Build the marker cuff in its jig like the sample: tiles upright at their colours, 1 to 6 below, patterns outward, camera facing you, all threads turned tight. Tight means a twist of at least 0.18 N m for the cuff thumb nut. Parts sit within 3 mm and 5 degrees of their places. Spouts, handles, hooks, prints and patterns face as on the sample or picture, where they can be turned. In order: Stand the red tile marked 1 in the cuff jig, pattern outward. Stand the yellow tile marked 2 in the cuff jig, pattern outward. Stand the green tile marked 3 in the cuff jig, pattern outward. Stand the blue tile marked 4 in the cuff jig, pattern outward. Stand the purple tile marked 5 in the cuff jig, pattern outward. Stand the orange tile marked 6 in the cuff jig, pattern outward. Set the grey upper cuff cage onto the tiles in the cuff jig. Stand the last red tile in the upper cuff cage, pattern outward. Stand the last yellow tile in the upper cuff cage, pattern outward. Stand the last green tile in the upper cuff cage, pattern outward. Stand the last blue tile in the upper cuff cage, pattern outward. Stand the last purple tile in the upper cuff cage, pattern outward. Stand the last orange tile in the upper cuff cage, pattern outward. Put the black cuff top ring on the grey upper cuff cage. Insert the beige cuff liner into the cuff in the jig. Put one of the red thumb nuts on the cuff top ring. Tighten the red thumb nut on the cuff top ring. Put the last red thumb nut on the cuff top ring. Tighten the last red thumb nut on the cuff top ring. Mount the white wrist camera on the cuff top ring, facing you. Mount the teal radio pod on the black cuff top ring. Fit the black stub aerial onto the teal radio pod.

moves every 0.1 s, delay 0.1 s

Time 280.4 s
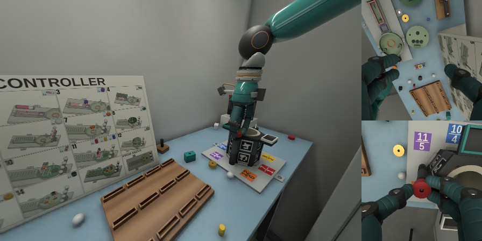C520 R546543338500600500577500563015t500482645i512513646m488514646e608448316 L406501262501600500471500596062t500540645i512461646m488461646e397454189 E454520

R500499499499532500500
R500499499499511500500
Ri500483493m500487495
hold
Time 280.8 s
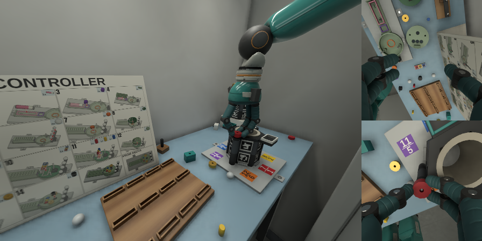C520 R545542336500600500598500517015t500482645i512513646m488514646e606447313 L404501262501600500472500596062t500540645i512461646m488461646e395453189 E454520

Rt500515494i500487494m500490496
Rt500505498i500495498m500496499
R500499499500499500500t500499500i500501500m500501500
R500499499500495500500t500498500i500502500m500502500
R500500499500490501500t500497500i500503500m500503500
R500500500500478501500t500496500i500504500m500504500
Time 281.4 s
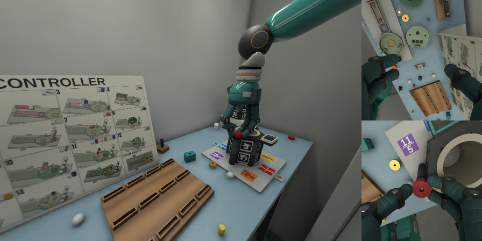C520 R546543338500600500597500523019t500479645i512516647m488516646e607448316 L406502262501600500471500596062t500540645i512461646m488461646e397454189 E454520

R500500500501464500500t500495500i500509500m500508500
R500500500501454500500t500498500
R500499500501448500500t500499500i500505500
R500499500501445500500
